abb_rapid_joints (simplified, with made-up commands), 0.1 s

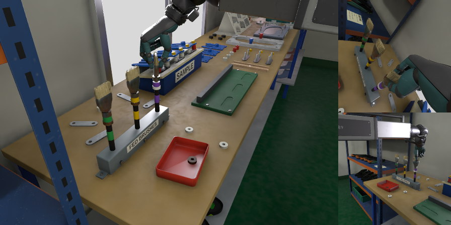R joints 12 91 162 29 -67 -52, 760 -52 218, 0 1 -100, 82 57 1, 11, tips 14 33 122, 23 59 122, 6 60 123, -8 29 64, -17 31 56. Torso joints 702. Camera 382 533 480, 42 -74 -53, -87 -49 0
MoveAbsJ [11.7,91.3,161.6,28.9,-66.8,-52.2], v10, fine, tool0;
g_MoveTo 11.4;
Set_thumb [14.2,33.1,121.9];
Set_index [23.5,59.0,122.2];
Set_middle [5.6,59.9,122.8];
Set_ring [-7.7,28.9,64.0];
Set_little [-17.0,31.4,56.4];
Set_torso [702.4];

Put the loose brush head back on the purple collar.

MoveAbsJ [11.3,91.2,155.0,27.1,-64.6,-48.0], v300, fine, tool0;
g_MoveTo 0.0;
Set_thumb [17.3,50.6,115.3];
Set_index [22.0,51.7,120.1];
Set_middle [6.0,51.6,119.5];
Set_ring [-8.0,29.1,62.7];
Set_little [-16.5,31.4,57.2];
